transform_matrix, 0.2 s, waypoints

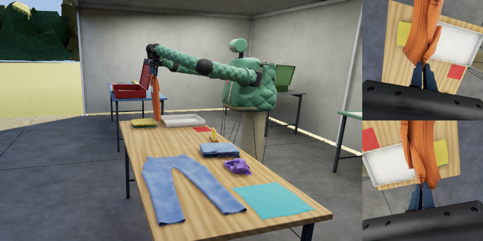R 833 -180 452, 0 14 -99, 100 0 0, 4. L 832 -34 452, 0 -14 -99, -100 0 0, 5. Base. Camera 1305 2127 644, -30 -92 -25, -95 30 3
right matrix: -0.004 1.000 -0.002 0.833 0.991 0.004 0.137 -0.180 0.137 -0.002 -0.991 0.452; gripper: 0.004
left matrix: -0.002 -1.000 -0.002 0.832 -0.990 0.002 -0.141 -0.034 0.141 0.001 -0.990 0.452; gripper: 0.005
base: 0.000 0.000 0.000

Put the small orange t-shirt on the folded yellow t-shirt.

right matrix: -0.005 1.000 -0.003 0.833 0.990 0.005 0.139 -0.183 0.139 -0.002 -0.990 0.451; gripper: 0.000
left matrix: -0.002 -1.000 -0.002 0.832 -0.990 0.002 -0.139 -0.037 0.139 0.002 -0.990 0.451; gripper: 0.007
